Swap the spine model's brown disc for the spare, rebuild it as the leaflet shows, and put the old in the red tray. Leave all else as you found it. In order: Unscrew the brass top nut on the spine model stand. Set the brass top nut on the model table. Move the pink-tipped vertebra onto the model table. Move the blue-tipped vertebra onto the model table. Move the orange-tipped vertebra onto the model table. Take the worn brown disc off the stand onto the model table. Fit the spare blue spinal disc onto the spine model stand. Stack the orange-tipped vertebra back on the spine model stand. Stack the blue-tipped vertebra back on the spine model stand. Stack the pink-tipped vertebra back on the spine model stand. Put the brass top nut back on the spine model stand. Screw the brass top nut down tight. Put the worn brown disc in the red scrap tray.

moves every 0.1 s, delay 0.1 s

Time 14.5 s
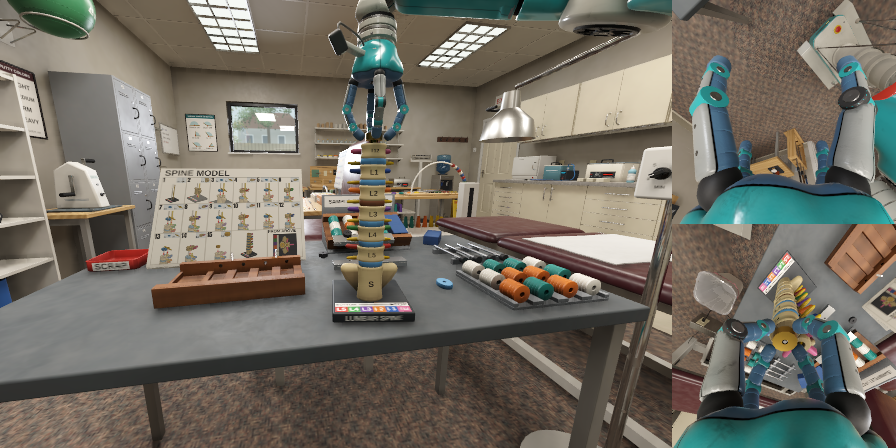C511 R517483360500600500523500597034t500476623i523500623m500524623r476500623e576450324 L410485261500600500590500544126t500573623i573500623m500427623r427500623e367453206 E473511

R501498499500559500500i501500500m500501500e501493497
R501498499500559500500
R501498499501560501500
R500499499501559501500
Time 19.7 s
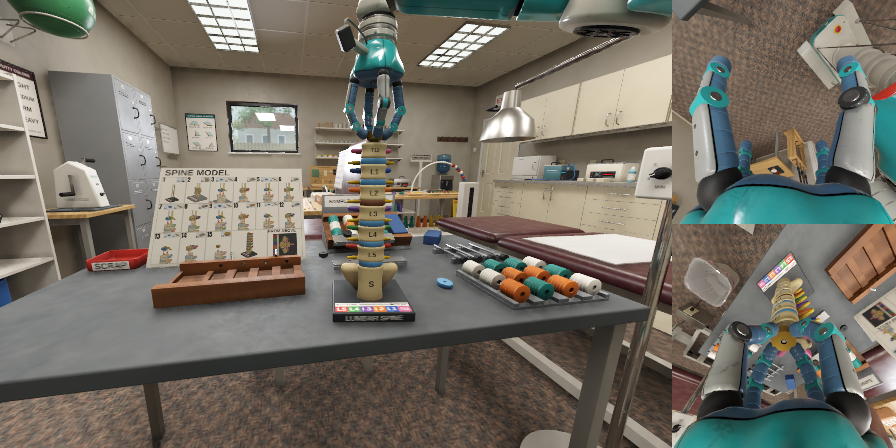C511 R517483360500600501464499593021t500483623i517500622m500518623r482500623e576451325 L410485261500600500590500544126t500573623i573500623m500427623r427500623e367453206 E473511

R501498498500445500500i476499485r526499485
R501498498500465500500i476499485r526499485
R501498498500487500500i476499485r526499485
Ri476498485r526498485
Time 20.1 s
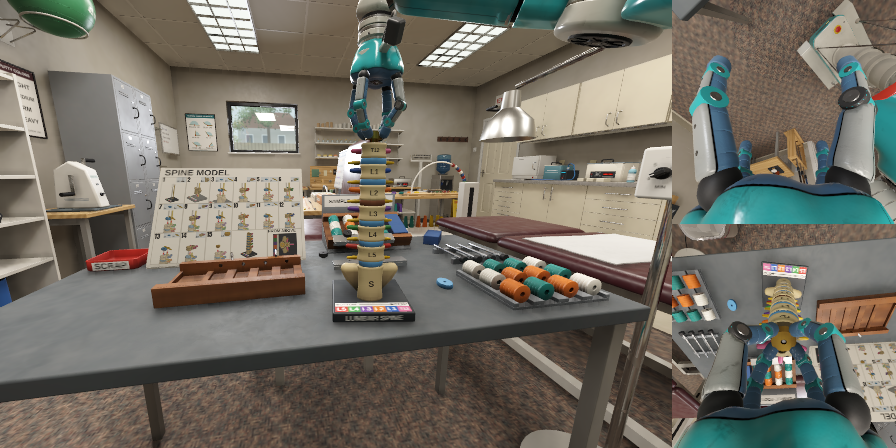C511 R517483360500600500422500562021t500483623i517500622m500518623r482500623e576452325 L410485261500600500590500544126t500573623i573500623m500427623r427500623e367453206 E473511

Ri476498485r526498485
R501498499500501500500t500514493i481499490m500482491r520499490
R501498499500506500500t500505498i493500497m500493497r507500497
R501498498500515500500t500499500i501500500m500501500r499500500
R501498499500533500500t500498500i502500500m500502500r498500500e501495498
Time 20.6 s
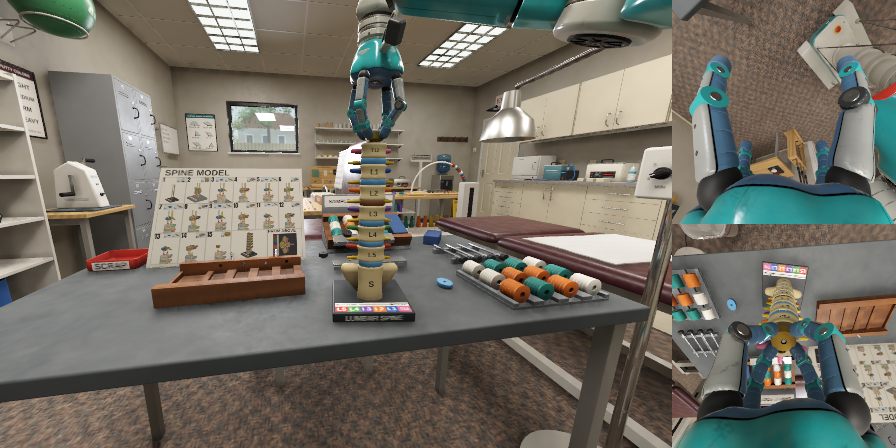C511 R517483360500600500426500567023t500482623i517500623m500518623r481500624e576452325 L410485261500600500590500544126t500573623i573500623m500427623r427500623e367453206 E473511

R501498499500550500500t500497500i503500500m500503500r497500500
R500498499500558501500t500496500i504500500m500503500r496500500
R500499499500560501500
R501499499500559500500
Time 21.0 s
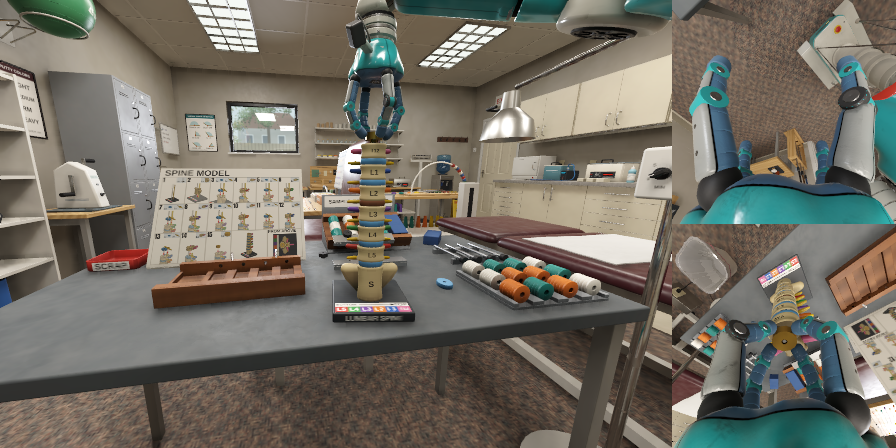C511 R517483360500600500490500600030t500478623i521500623m500522623r478500624e576450325 L410485261500600500590500544126t500573623i573500623m500427623r427500623e367453206 E473511

R501498499500560500500t500498500i502500500m500501500e501493497
R500498499501560500500m500501500r499500499
R500498499501559500500m500501500
R500499499500559501500i501500500
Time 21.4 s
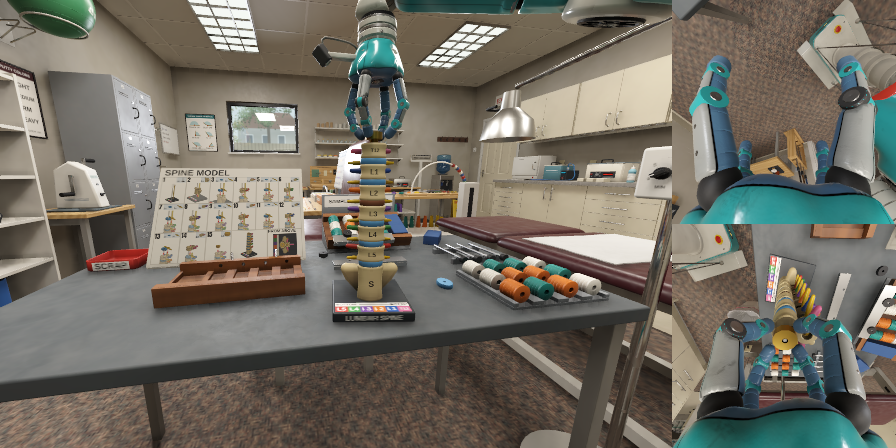C511 R517483360501600501571499570034t500476623i523500623m500523623r476500623e576448324 L410485261500600500590500544126t500573623i573500623m500427623r427500623e367453206 E473511

R500499499500559501500
R501499499500560500500
R501498499501560500500e500492497
R500498499501559500500
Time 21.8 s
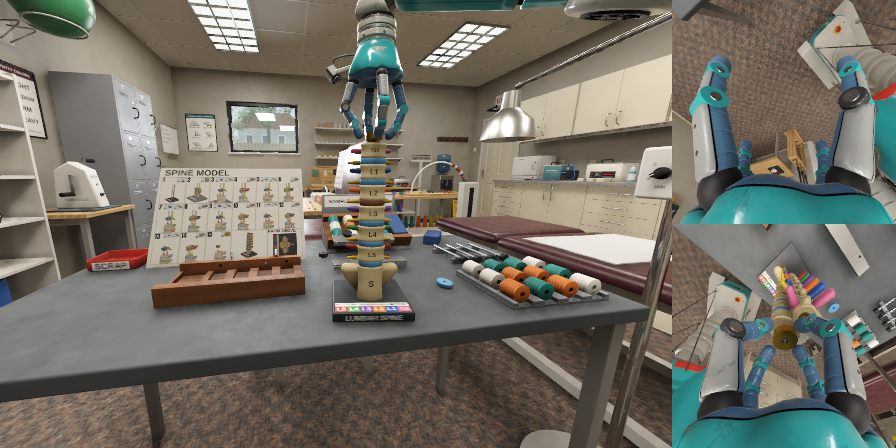C511 R517483360501600500597499478034t500476623i524500623m500524623r476500623e576446323 L410485261500600500590500544126t500573623i573500623m500427623r427500623e367453206 E473511

R500498499501560501500
R501499500500560501500
R501499500500559500500
R500498499500560500500e499492496
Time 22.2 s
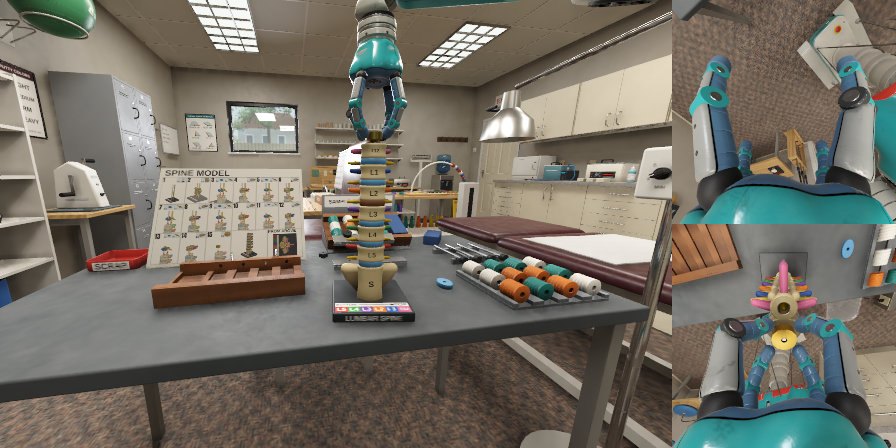C511 R517483360500600500553500415034t500476623i524500623m500524623r476500623e576444322 L410485261500600500590500544126t500573623i573500623m500427623r427500623e367453206 E473511

R500498499501559500500
R501498499501559500500
R501499499500560501500
R501499499500560501500
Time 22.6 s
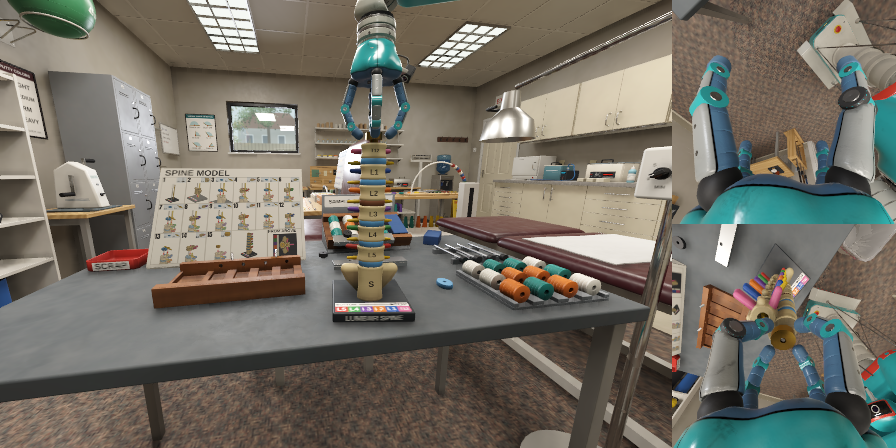C511 R517483360501600500468500405034t500476623i524500623m500524623r476500623e576441320 L410485261500600500590500544126t500573623i573500623m500427623r427500623e367453206 E473511

R500498499500560500500
R500498499501559500500e498490495
R500498499501560500500
R501498499500560501500
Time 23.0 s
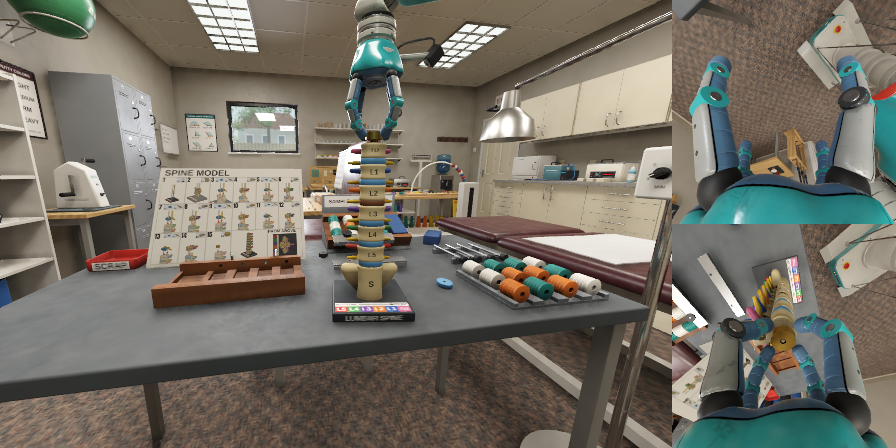C511 R517483360501600500403501477034t500476623i524500623m500524623r476500623e575437319 L410485261500600500590500544126t500573623i573500623m500427623r427500623e367453206 E473511

R501499499500555501500
R501499500500535500500
R500498499500512500500
R500498499
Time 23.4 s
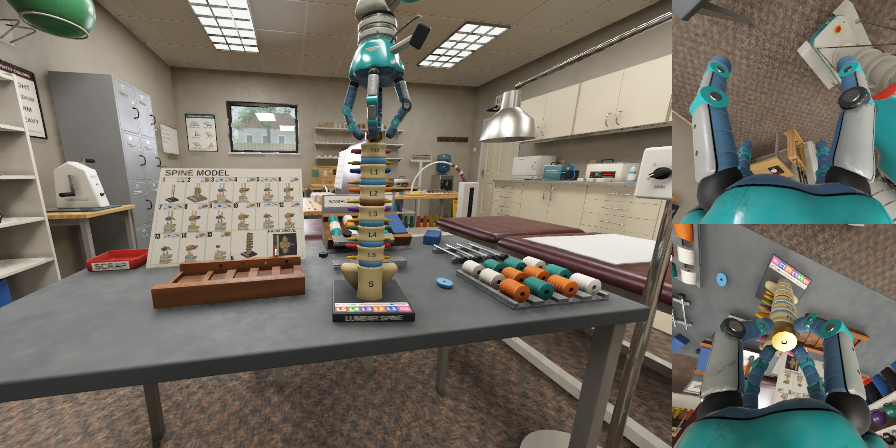C511 R517483360500600500404500529034t500476623i524500623m500524623r476500623e575436318 L410485261500600500590500544126t500573623i573500623m500427623r427500623e367453206 E473511

hold
R501499499500499500500t500504500i496500500m500495500r503500500
R500499499500494500500t500505500i495500500r504500500
R500499499500486500500t500505500m500495500r504500500
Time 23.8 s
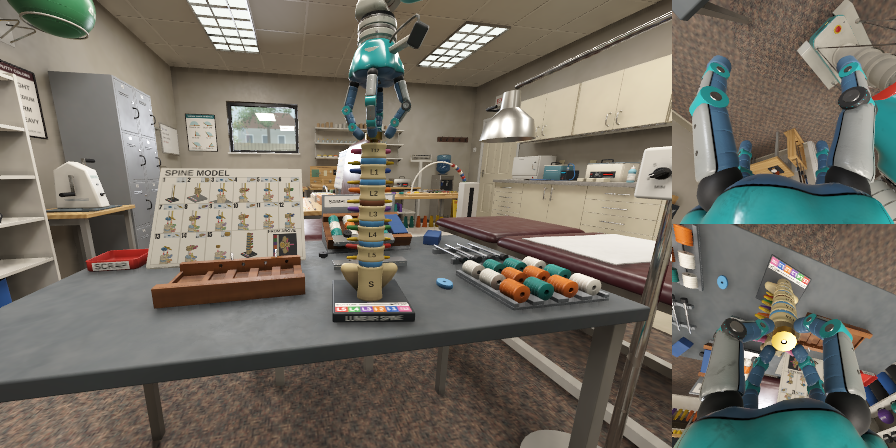C511 R517483360500600500403500526029t500479623i522500623m500521623r477500623e575436318 L410485261500600500590500544126t500573623i573500623m500427623r427500623e367453206 E473511

R500498499500469500500t500505500i495500500m500494500r504500500
R501498499500453500500t500505500i495500500m500497500r504500500
R501498500500446500500t500500499i495500500m500499499r499500500
R500499499500445499500t500502499i498500499m500495498r502500499
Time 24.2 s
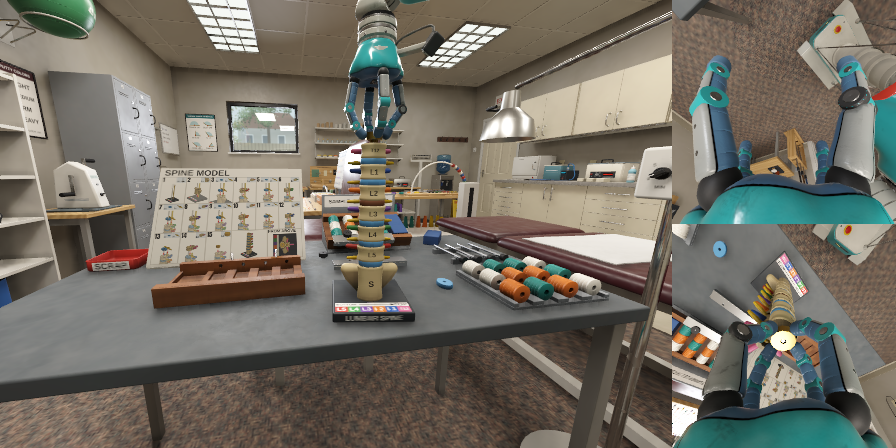C511 R517483360500600500406500466025t500481624i518500624m500519624r479500623e575438319 L410485261500600500590500544126t500573623i573500623m500427623r427500623e367453206 E473511

R500499499500444499500t500509496i489500495m500485494r512500495e500504502
R500499499500444500500t500515493i482500489m500479489r520500490
R500499499500444500500t500515493i482500490r519500491
R500498499500443500500
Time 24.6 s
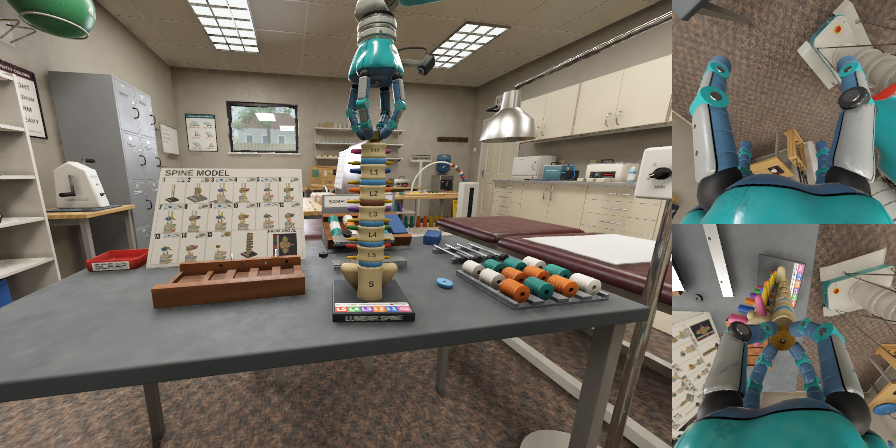C511 R517483360500600500461500408022t500482623i517500623m500517623r481500623e576441321 L410485261500600500590500544126t500573623i573500623m500427623r427500623e367453206 E473511

R500498499500443500500i482500490m500480490
R500498499500444500500t500516492i481500489m500479489r519500490
R500498499500445499500t500517491i478500488m500477487r521500489e499503502
R499498499500445499500t500519489i476500485m500474484r524500486
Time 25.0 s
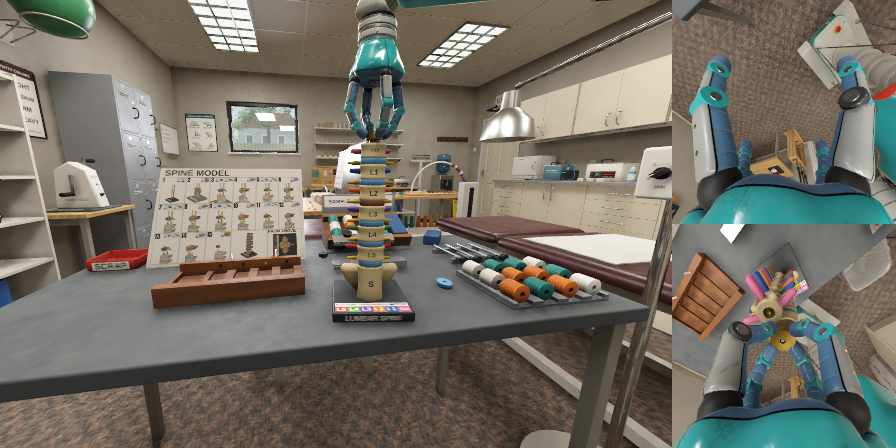C511 R517483360501600500543500410021t500482623i516500623m500517623r481500622e576443322 L410485261500600500590500544126t500573623i573500623m500427623r427500623e367453206 E473511

R499498498500445500500
R500498498499444500500
R500498498499444500500r523500487
R500498498500445500500
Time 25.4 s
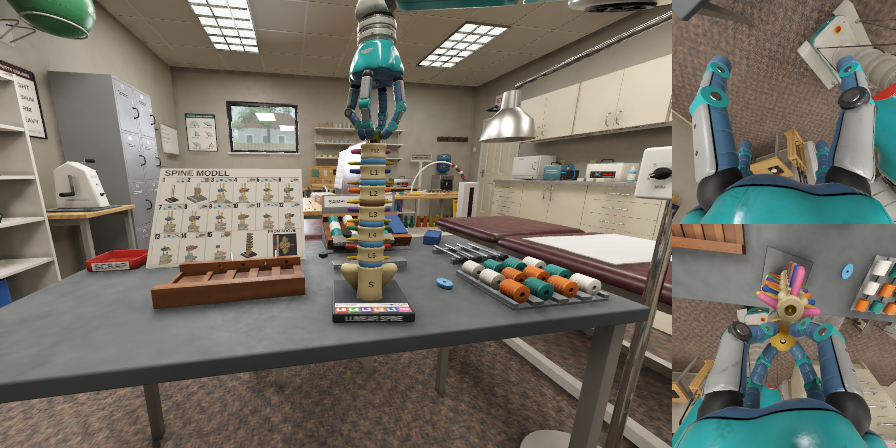C511 R517483360500600500598500481021t500482623i517500623m500517623r482500622e576446323 L410485261500600500590500544126t500573623i573500623m500427623r427500623e367453206 E473511

R500498497500444500500e500502501
R500498497500444499500
R500498497500445499500
R501498497500444500500
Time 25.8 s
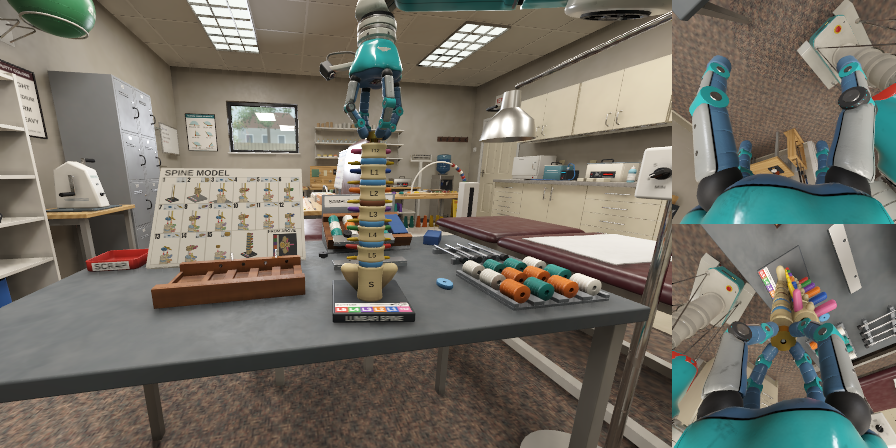C511 R517483360500600501580499560021t500483623i517500623m500517623r482500622e576448323 L410485261500600500590500544126t500573623i573500623m500427623r427500623e367453206 E473511

R501498497499444500500
R501498497499444499500
R501498497500444499500
R501498498500444500500e500502501
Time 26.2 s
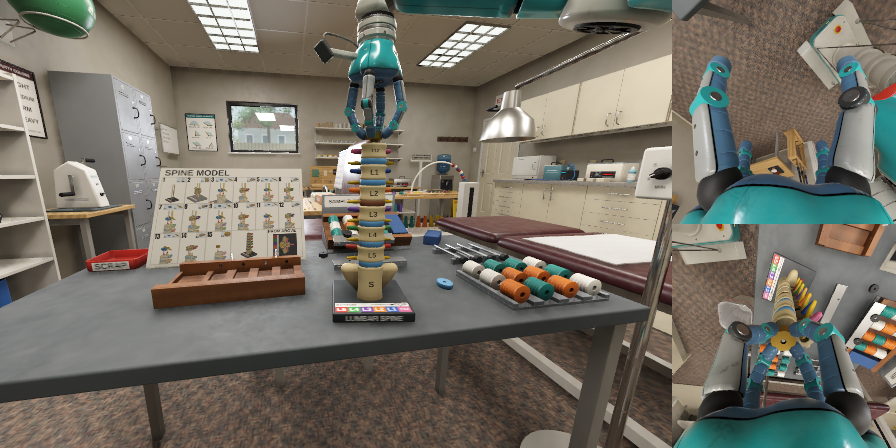C511 R517483360500600501520499598021t500483623i517500623m500517623r482500622e576450324 L410485261500600500590500544126t500573623i573500623m500427623r427500623e367453206 E473511

R501498498500444500500
R501498498500444499500
R501498498500444499500
R501498498500448500500
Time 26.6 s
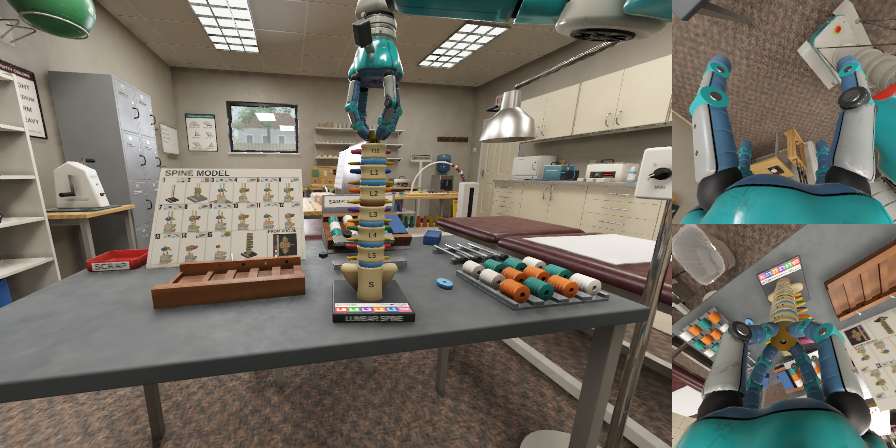C511 R517483360500600501441500581021t500483623i516500622m500517623r482500622e576452325 L410485261500600500590500544126t500573623i573500623m500427623r427500623e367453206 E473511

R501498498500467500500
R501498499500488500500
hold
hold
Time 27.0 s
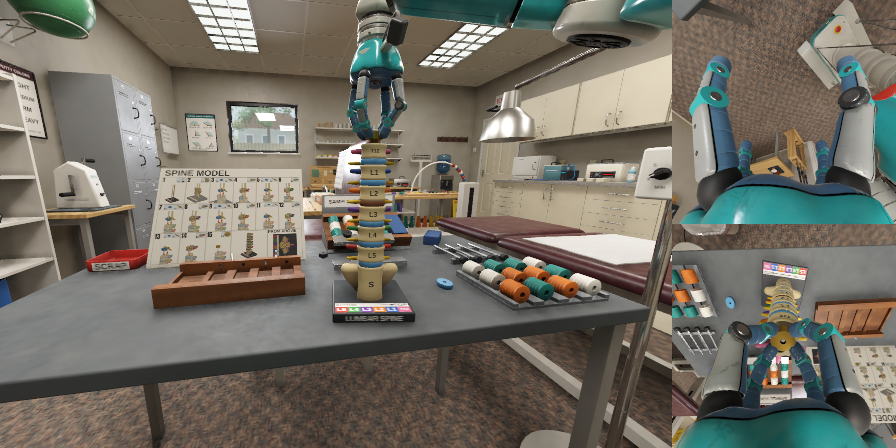C511 R517483360500600500420499560021t500483623i516500622m500517623r482500622e576452325 L410485261500600500590500544126t500573623i573500623m500427623r427500623e367453206 E473511

R501498499500506500500t500514493i481500489m500480489r518500490
R501498499500515500500t500505498i493500497m500493497r507500497
R501498499500531500500t500499500i501500500m500501500r499500500
R501499499500547500500t500498500i502500500m500502500r498500500e502494497
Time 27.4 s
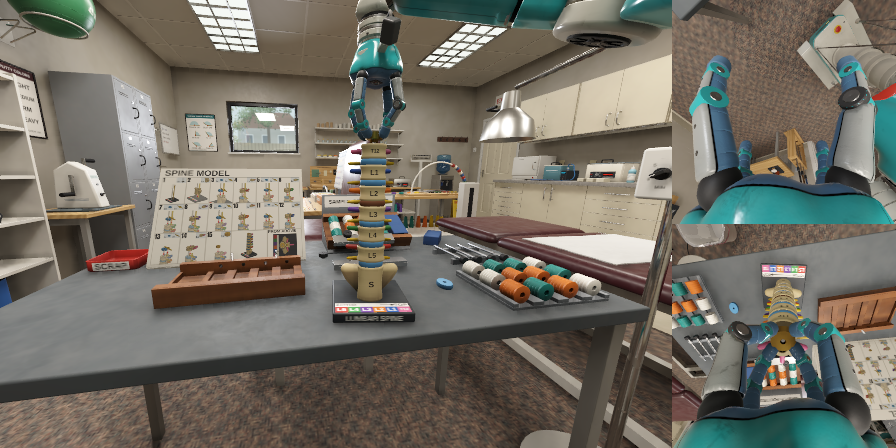C511 R517483360500600500445500583024t500481623i518500623m500519624r480500623e575452325 L410485261500600500590500544126t500573623i573500623m500427623r427500623e367453206 E473511

R501499499500554500500t500497500i503500500m500503500r497500500
R501498499500555500500t500496500i503500500m500503500r496500500
R501498499500556500500i503500500
R501498499501555501500i503500500m500503500r499500500
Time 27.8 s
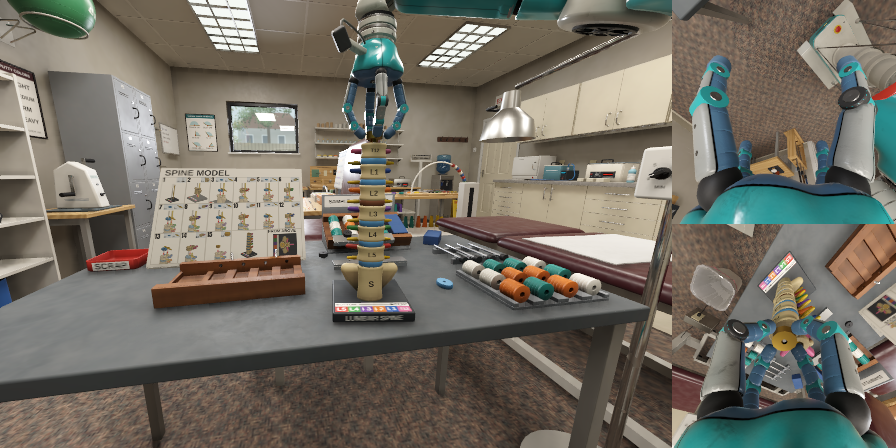C511 R517483360500600500514500599031t500477623i521500623m500522624r477500623e576450324 L410485261500600500590500544126t500573623i573500623m500427623r427500623e367453206 E473511

R500498499501556501500t500499500i503500500
R500499499500556500500t500499500r499500500
R500499499500556500500e500493497
R500498499500555500500
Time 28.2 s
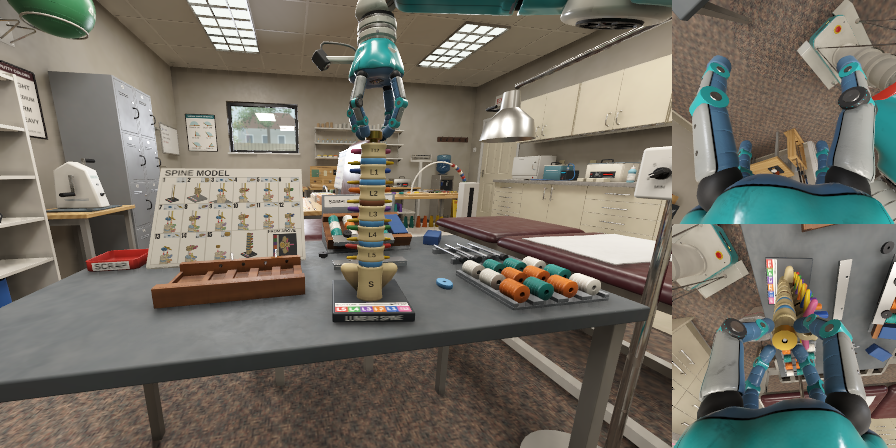C511 R517483360501600500588499548034t500476623i524500623m500524624r476500623e576448324 L410485261500600500590500544126t500573623i573500623m500427623r427500623e367453206 E473511

R501498499500556501500m500500499
R501499499501556501500
R501499499501556500500
R500498499500556500500
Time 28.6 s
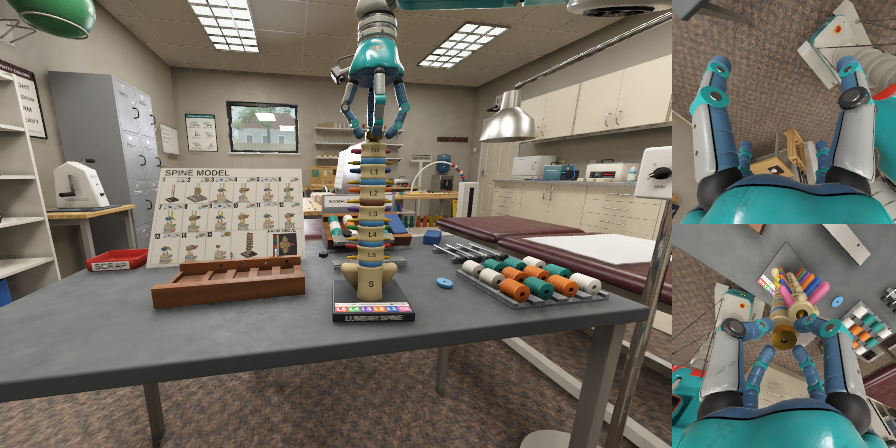C511 R517483360501600501597500477034t500476623i524500623m500524623r476500623e576446323 L410485261500600500590500544126t500573623i573500623m500427623r427500623e367453206 E473511

R500498499500555501500
R500499499500556500500e500492496
R501498499500556500500
R500498499501555500500
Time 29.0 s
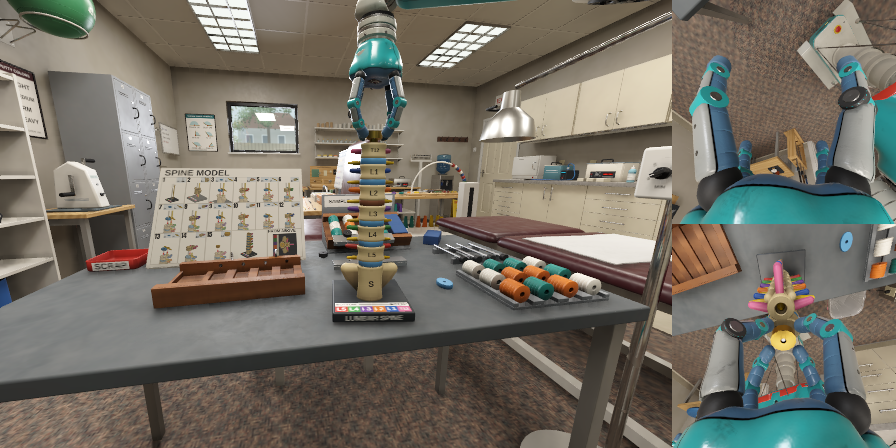C511 R517483359501600500548500412034t500476623i524500623m500524623r476500623e576443322 L410485261500600500590500544126t500573623i573500623m500427623r427500623e367453206 E473511

R501499499501556500500
R501498499500555501500
R500498499500555501500
R500499500500556500500
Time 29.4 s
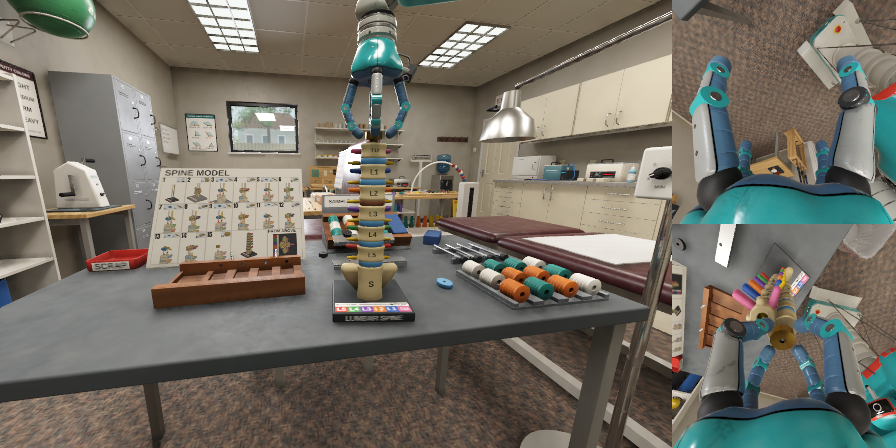C511 R517483360500600500458500409034t500476623i524500623m500524623r476500623e576441321 L410485261500600500590500544126t500573623i573500623m500427623r427500623e367453206 E473511

R500499499500555500500e498492496
R501498499501556500500
R501498499501556500500
R501498499500555501500
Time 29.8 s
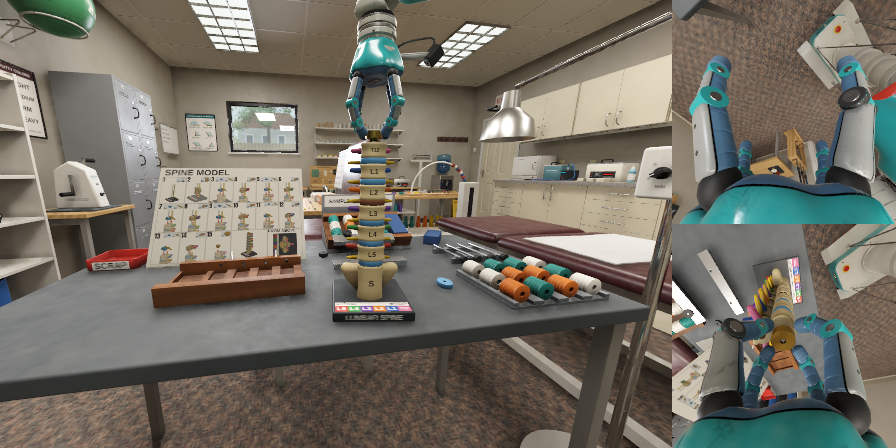C511 R517483360500600500408500461034t500476623i524500623m500524623r476500623e575438319 L410484261500600500590500544126t500573623i573500623m500427623r427500623e367453206 E473511

R500498500500555501500
R500499499500552500500
R500499499500532500500
R501498499500512500500
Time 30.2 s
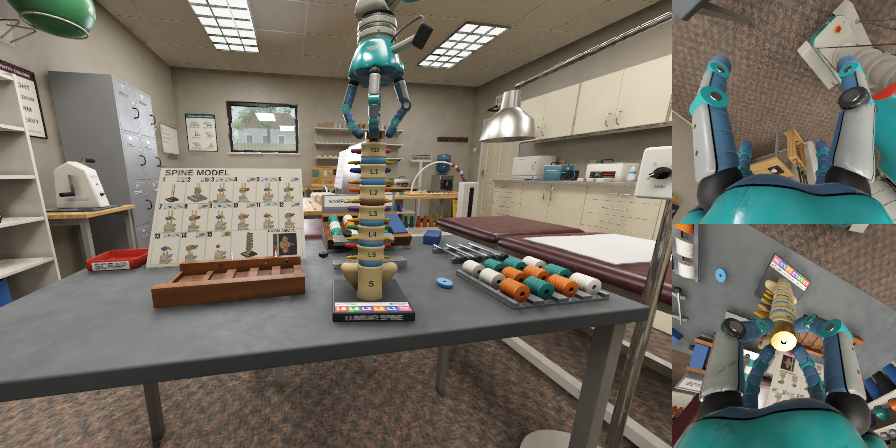C511 R517483360500600500404500529034t500476623i524500623m500524623r476500623e575436318 L410484261500600500590500544126t500573623i573500623m500427623r427500623e367453206 E473511

hold
hold
R500499499500494500500t500504500i496500500m500497500r503500500
R500499499500485500500t500505500i495500500m500496500r504500500
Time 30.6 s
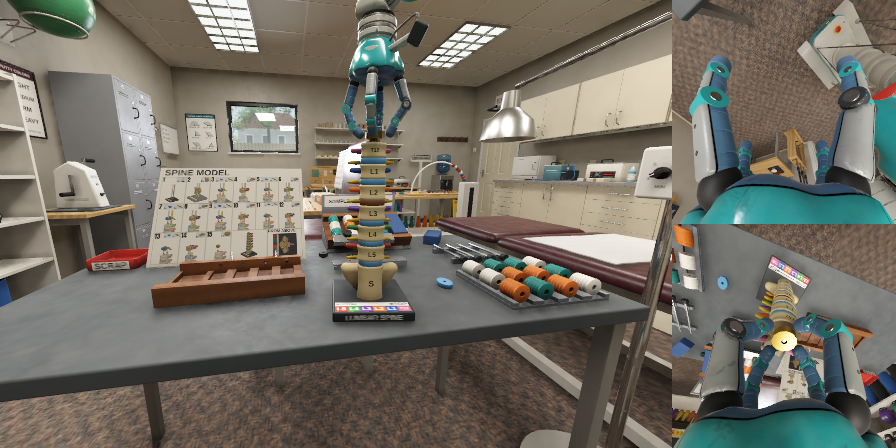C511 R517482360500600500404500527033t500477623i523500623m500524623r476500623e575436318 L410484261500600500590500544126t500573623i573500623m500427623r427500623e367453206 E473511

R500499499500467500500t500505500m500496500r504500500
R500498499500450500500t500505500i495500500m500496500r504500500e501503502
R501498499500442500500t500505500i495500500m500496500r504500500
R500498499500439500500t500500499i495500500m500498500r502500500
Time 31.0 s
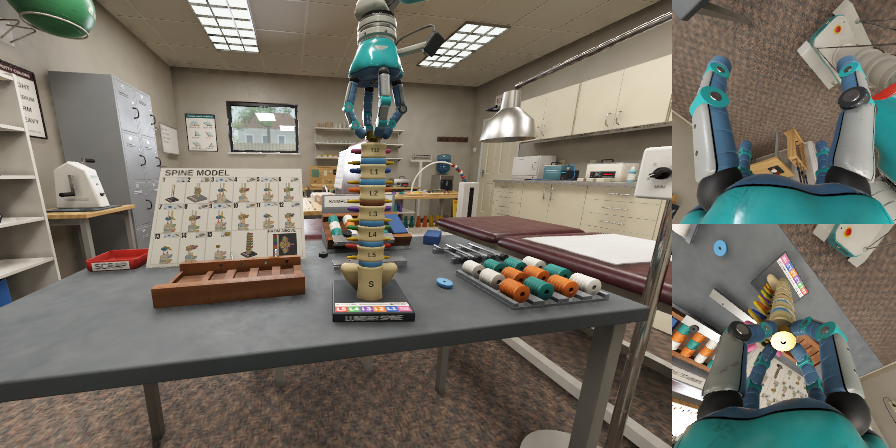C511 R517483360500600500412500452025t500482624i518500624m500520623r479500624e575438319 L410485261500600500590500544126t500573623i573500623m500427623r427500623e367453206 E473511

R500499499500439500500t500505498i495500498m500495498r506500498
R500499499500440499500t500512494i486500492m500485493r517500492
R500499499500441499500t500519490i477500486m500478487r524500486
R499498499500440500500t500519489i476500485m500477486r525500485
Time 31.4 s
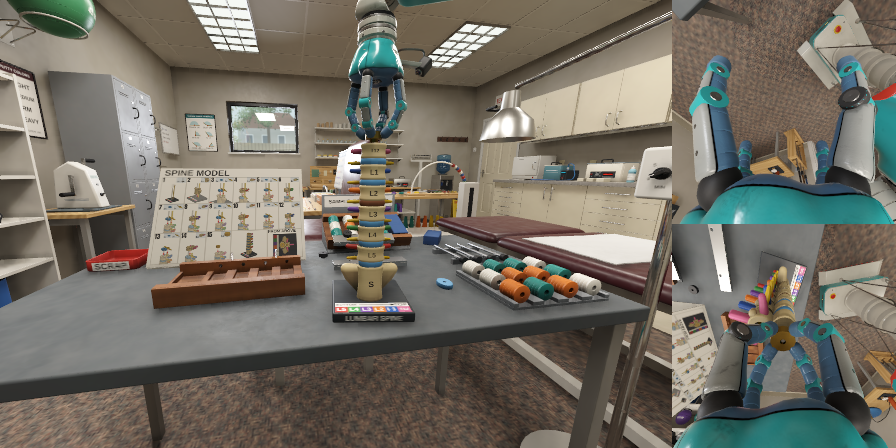C511 R517483360501600500472500404022t500482623i516500623m500517622r481500623e576442321 L410485261500600500590500544126t500573623i573500623m500427623r427500623e367453206 E473511

R499498499500440500500m500478487e500504502
R500498498500440500500
R499498498500440500500t500518490
R500498498499440500500 L500499499
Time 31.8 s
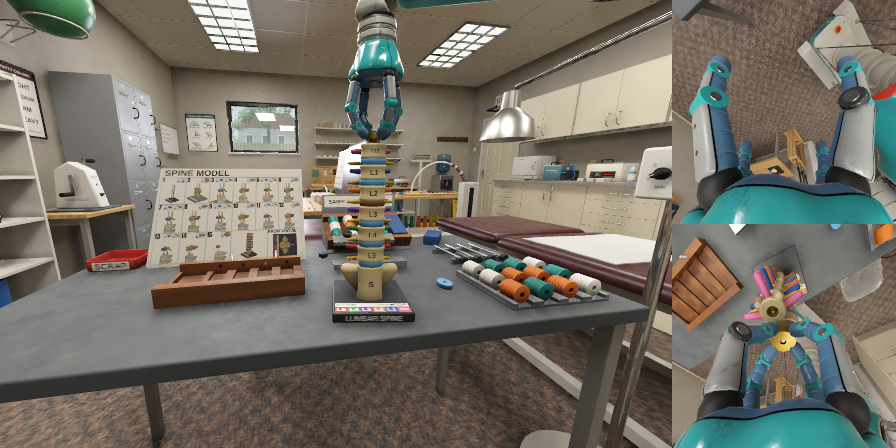C511 R517483360500600500566500425021t500483623i516500623m500517622r482500622e576444322 L410485261500600500590500544126t500573623i573500623m500427623r427500623e367453206 E473511

R500497497499440499500
R500498497500440499500e500503501
R500498497500440500500
R500497497500440500500
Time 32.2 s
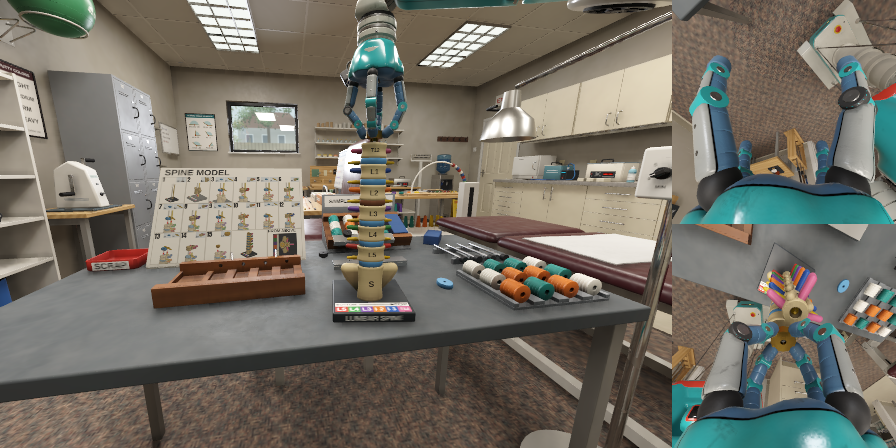C511 R517483360500600501600500494021t500483623i516500623m500517622r482500622e576446323 L410485261500600500590500544126t500573623i573500623m500427623r427500623e367453206 E473511

R500498497499440500500i477499485r523499487
R501498497499440499500
R501498497500440499500
R501498497500440500500e500502501
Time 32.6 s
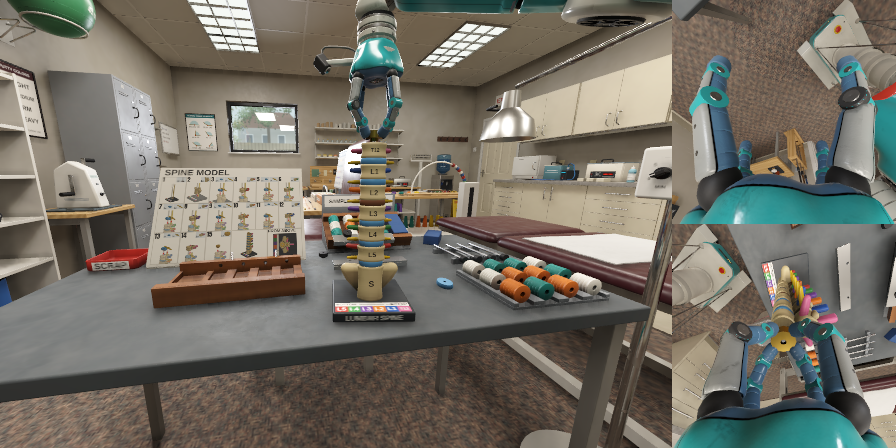C511 R517483360500600501567499574021t500483623i516500622m500517622r482500622e576449324 L410485261500600500590500544126t500573623i573500623m500427623r427500623e367453206 E473511

R501498497500440500500
R501498498500440499500
R502498498500439499500
R502498498500440499500i477499486r523499487
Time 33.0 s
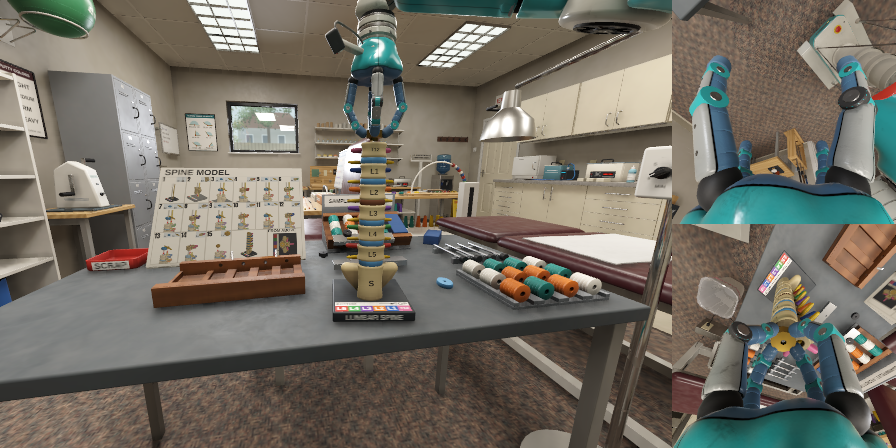C511 R517482360500600501484499599021t500483623i516500622m500517622r482500622e576450325 L410484261500600500590500544126t500573623i573500623m500427623r427500623e367452206 E473511

R501498498500440499500i477499486r523499487
R501498499500444499500i477499486r523499486
R501498499500464500500i477499486r524499486
R501498499500487500500i477499486r524499486
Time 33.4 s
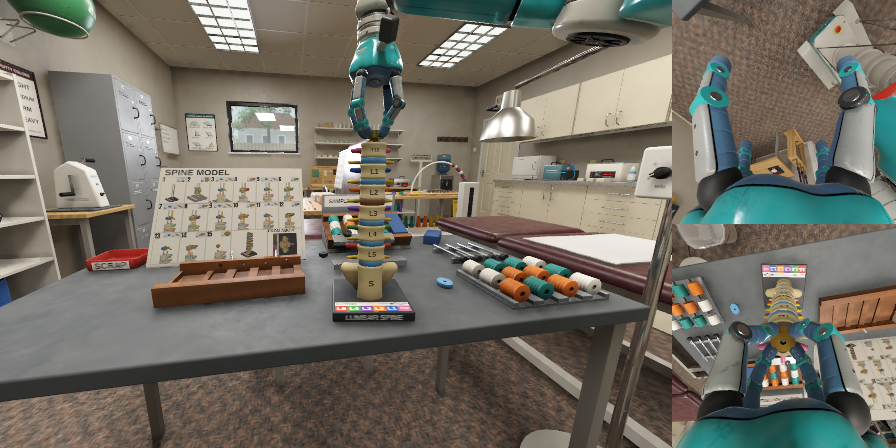C511 R517482360500600500420500561021t500483623i516500622m500517622r482500622e575452325 L410484261500600500590500544126t500573623i573500623m500427623r427500623e367453206 E473511

R501498499500498500500i477499486r524499486
Ri477499486r524499486
R501498499500501500500t500514493i482499490m500483491r518499490
R501498499500506500500t500505498i494500497m500494497r507500497
R501498499500514500500t500499500i501500500m500501500r499500500e501497499
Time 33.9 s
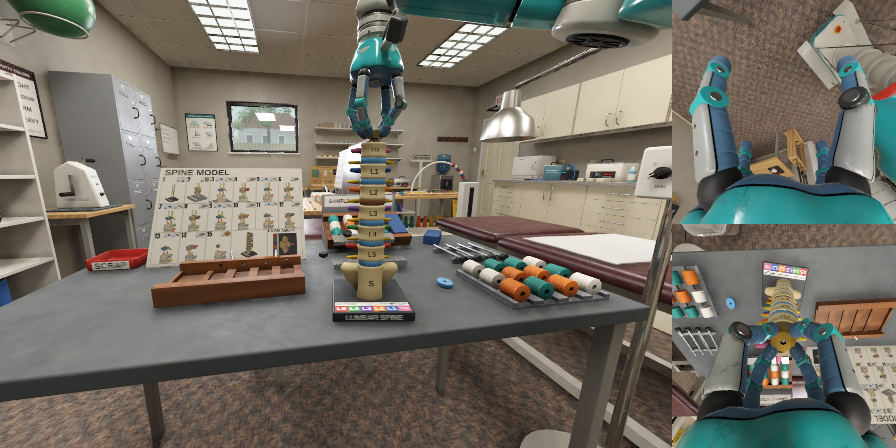C511 R517482360500600500422500563022t500483623i516500622m500518622r481500622e575452325 L410484261500600500590500544126t500573623i573500623m500427623r427500623e367453206 E473511

R501498499500533500500t500498500i502500500m500502500r498500500
R501498499500550500500t500497500i503500500m500503500r497500500
R501498499501558501500t500496500i503500500m500503500r497500500
R501498499501560501500e502494498
